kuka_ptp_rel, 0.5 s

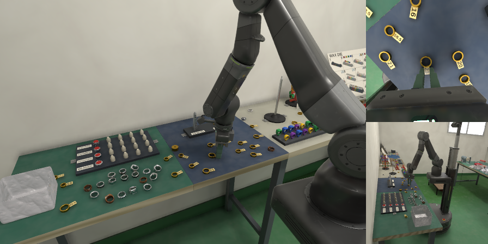R joints -32 49 104 7 23 137, 444 174 814, 3 8 -100, 92 -38 0, 13. Torso joints 485. Base. Camera -235 500 1358, 86 -23 -47, -27 -96 -3

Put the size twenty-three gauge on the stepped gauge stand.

PTP_REL {A1 0.92, A2 -5.93, A3 -1.57, A4 -1.44, A5 7.38, A6 -0.01}
GRIP(0.0)
